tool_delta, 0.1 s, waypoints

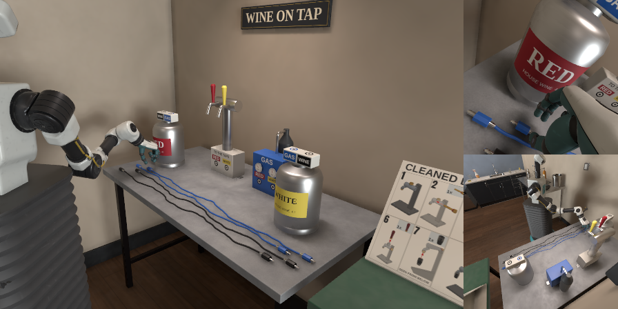R -405 564 1575, -3 99 15, 74 -8 66, 25, tips 15 28 124, 24 68 125, 6 68 125, -10 40 66, -21 39 59. Base. Camera 1363, 0 32 95, 100 -1 0

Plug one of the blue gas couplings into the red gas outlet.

R500505525500501500493t501508499i500497500m500497500r500500498l500500498 B500500500
